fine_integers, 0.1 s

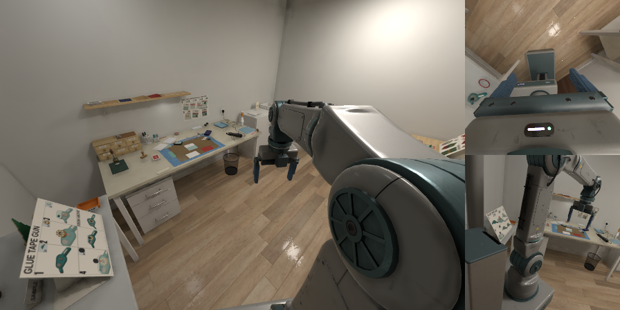R 409 -48 470, 0 0 -100, 0 -100 0, 110. Base. Camera 12 140 823, 84 -10 -53, -11 -99 0
40885,-4838,47044,31415,2,9,11000,0,0,0

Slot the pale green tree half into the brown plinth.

40914,-4835,47034,31415,2,0,11000,5691,99,393
